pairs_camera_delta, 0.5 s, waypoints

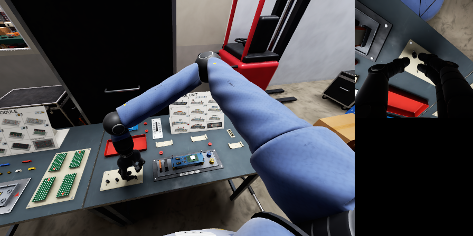R -237 297 714, -4 76 65, -75 41 -52, 18, tips 0 -21 177, 15 19 178, -15 19 178. Base. Head -12 43. Camera 778, 0 -73 -68

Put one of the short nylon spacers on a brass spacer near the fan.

position x=+1 y=+29 z=+26 rotation rx=+0.1 ry=-0.1 rz=+0.0 grip=-1 thumb thumb_x=+0 thumb_y=+0 thumb_z=+0 index index_x=+0 index_y=+1 index_z=-1 middle middle_x=+0 middle_y=+0 middle_z=+0 | base forward=+0 left=+0 turn_left=+0.0 | head pan=-0.1 tilt=+0.0
